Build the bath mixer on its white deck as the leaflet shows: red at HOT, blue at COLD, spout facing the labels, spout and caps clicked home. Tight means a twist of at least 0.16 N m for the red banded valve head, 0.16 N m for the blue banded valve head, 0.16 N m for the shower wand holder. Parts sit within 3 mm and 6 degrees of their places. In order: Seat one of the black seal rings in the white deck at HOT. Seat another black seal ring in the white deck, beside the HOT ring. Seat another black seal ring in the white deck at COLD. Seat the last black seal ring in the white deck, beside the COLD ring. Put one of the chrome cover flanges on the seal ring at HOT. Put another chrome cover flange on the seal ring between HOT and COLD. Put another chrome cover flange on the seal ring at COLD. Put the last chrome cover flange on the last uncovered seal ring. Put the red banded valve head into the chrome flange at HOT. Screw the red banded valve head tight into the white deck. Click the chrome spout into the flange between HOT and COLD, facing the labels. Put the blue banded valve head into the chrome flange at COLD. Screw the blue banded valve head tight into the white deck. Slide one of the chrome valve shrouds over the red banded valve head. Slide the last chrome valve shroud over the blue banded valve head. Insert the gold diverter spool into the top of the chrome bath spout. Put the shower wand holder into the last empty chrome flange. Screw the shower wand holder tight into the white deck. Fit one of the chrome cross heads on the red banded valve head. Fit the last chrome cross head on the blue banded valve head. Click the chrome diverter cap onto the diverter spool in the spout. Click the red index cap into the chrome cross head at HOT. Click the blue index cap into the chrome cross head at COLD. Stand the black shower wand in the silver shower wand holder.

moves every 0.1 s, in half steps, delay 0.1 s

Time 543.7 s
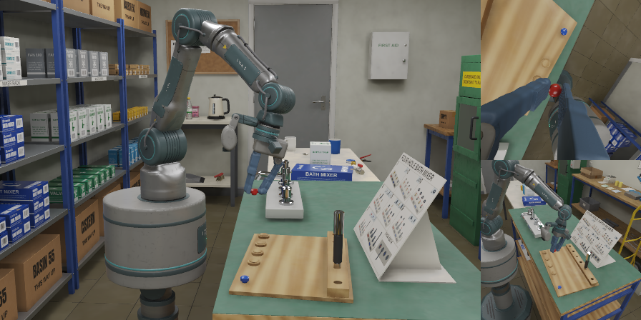C510 R507579592472596497404472494020e466466647

R524498620
R524498620
R524498620
R524500620
R524500622
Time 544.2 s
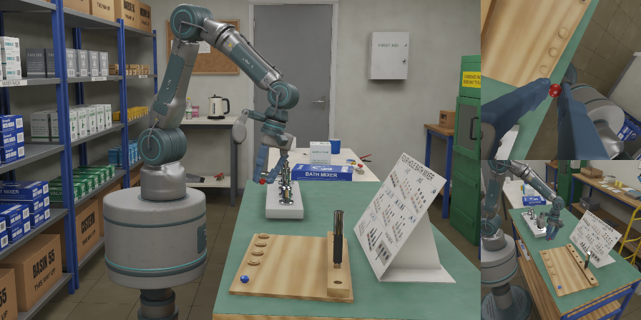C510 R514579622472596497404472494020e463463659

R524500620
R524500620
R524498620
R524498620
R524500620
